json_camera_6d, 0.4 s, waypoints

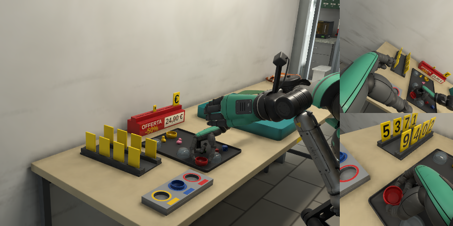R 117 171 1386, -13 96 -23, -98 -10 14, 27, tips 15 16 124, 15 73 125, 6 44 71, -10 40 63, -21 39 57. L 161 -13 967, 4 12 99, 100 2 -5, 96, tips 15 12 123, 21 -106 124, 4 -106 125, -13 -107 122, -28 -104 102. Base. Camera 1480, 5 -95 -32
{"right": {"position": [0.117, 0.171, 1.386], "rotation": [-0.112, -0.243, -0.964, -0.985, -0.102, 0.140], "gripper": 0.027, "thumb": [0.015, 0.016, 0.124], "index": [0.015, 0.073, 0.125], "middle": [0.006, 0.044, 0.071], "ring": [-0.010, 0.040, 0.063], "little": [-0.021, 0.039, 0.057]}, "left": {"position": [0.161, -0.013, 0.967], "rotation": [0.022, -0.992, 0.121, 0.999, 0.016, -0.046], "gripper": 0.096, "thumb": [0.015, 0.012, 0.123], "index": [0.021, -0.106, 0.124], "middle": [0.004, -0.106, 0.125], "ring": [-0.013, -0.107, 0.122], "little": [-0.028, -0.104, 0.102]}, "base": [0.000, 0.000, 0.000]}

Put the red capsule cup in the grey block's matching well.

{"right": {"position": [0.117, 0.131, 1.360], "rotation": [-0.192, -0.253, -0.948, -0.964, -0.131, 0.230], "gripper": 0.012, "thumb": [0.015, 0.024, 0.123], "index": [0.015, 0.066, 0.125], "middle": [0.006, 0.044, 0.066], "ring": [-0.010, 0.041, 0.060], "little": [-0.021, 0.041, 0.054]}, "left": {"position": [0.161, -0.013, 0.967], "rotation": [0.022, -0.992, 0.121, 0.999, 0.017, -0.046], "gripper": 0.096, "thumb": [0.015, 0.012, 0.123], "index": [0.021, -0.106, 0.124], "middle": [0.004, -0.106, 0.125], "ring": [-0.013, -0.107, 0.122], "little": [-0.028, -0.104, 0.102]}, "base": [0.000, 0.000, 0.000]}
